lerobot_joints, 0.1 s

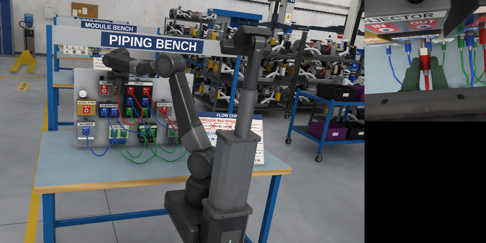R joints -34 38 48 -13 74 36, 671 281 357, 39 0 -92, -1 -100 0, 15. Torso joints 490. Base. Camera -1024 575 753, 88 -37 -30, -35 -93 11
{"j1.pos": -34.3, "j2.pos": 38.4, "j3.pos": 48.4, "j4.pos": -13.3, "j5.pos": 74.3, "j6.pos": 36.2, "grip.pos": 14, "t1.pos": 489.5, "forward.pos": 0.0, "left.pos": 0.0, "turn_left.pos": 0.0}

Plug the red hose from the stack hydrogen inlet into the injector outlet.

{"j1.pos": -34.2, "j2.pos": 38.5, "j3.pos": 48.3, "j4.pos": -13.5, "j5.pos": 73.9, "j6.pos": 36.1, "grip.pos": 0, "t1.pos": 489.6, "forward.pos": 0.2, "left.pos": 0.0, "turn_left.pos": 0.0}
